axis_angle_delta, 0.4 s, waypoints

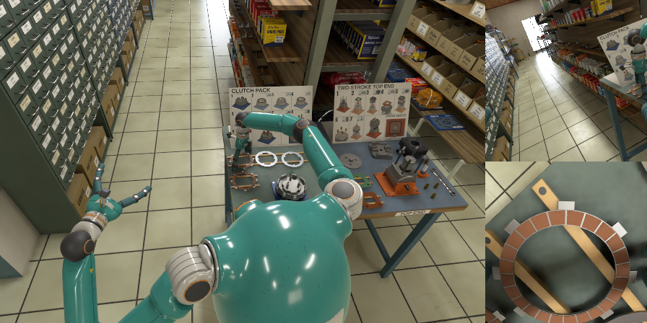R 607 -181 15, 0 1 -100, 59 -81 -1, 126, tips 0 -75 146, 12 74 147, -12 74 147. L 360 334 338, 81 -58 -7, -56 -75 -36, 126, tips 0 75 145, 12 -74 147, -12 -74 147. Base. Camera -322 289 1011, 64 -33 -70, -43 -90 4

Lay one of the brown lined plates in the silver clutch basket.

right position: 0.0 0.0 -0.2; gripper: 11.4; thumb: 0.0 1.0 0.0; index: 0.0 -1.0 0.0; middle: 0.0 -1.0 0.0
left position: 0.0 0.0 0.0
base: 0.0 0.0 0.0
